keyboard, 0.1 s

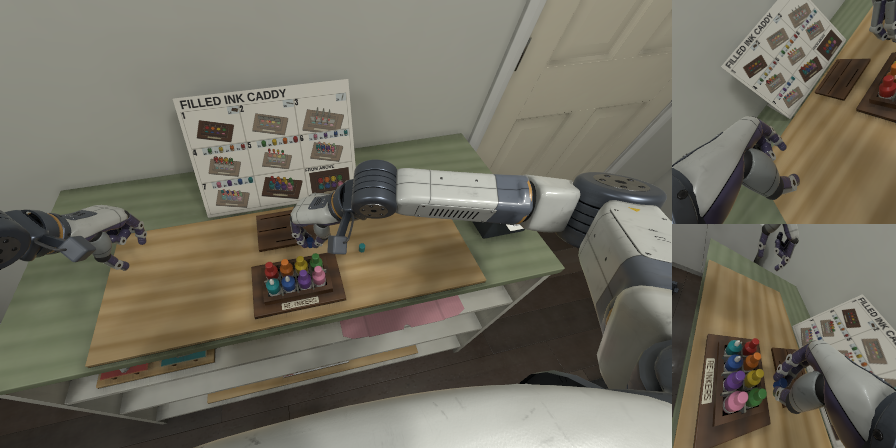R -52 526 353, -5 100 3, -92 -6 39, 5, tips 15 37 124, 25 56 126, 6 57 125, -10 42 57, -22 41 51. L -384 484 302, 0 100 0, -21 0 -98, 25, tips 15 -19 125, 15 -74 125, 6 -43 74, -10 -40 66, -22 -39 59. Base. Camera 1448, 0 80 60, 100 0 0

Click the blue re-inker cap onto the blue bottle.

R> a12 f1 s16 x5 L> x1
